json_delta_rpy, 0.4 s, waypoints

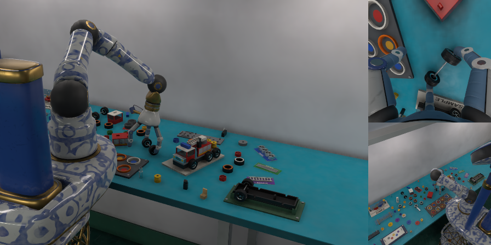R 450 -56 35, -16 16 -97, 70 -68 -23, 105, tips 0 -60 147, 53 31 146, -53 31 146. Base. Camera -916 -679 757, 88 29 -39, 33 -95 2

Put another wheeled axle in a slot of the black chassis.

{"arm": {"position": {"x": -0.5, "y": -0.7, "z": 9.8}, "thumb": {"thumb_x": 0.0, "thumb_y": 0.0, "thumb_z": -0.1}, "index": {"index_x": -1.0, "index_y": -1.0, "index_z": 0.0}, "middle": {"middle_x": 0.2, "middle_y": -0.2, "middle_z": 0.3}}, "base": {"forward": -0.2, "left": 0.0, "turn_left": 0.0}}
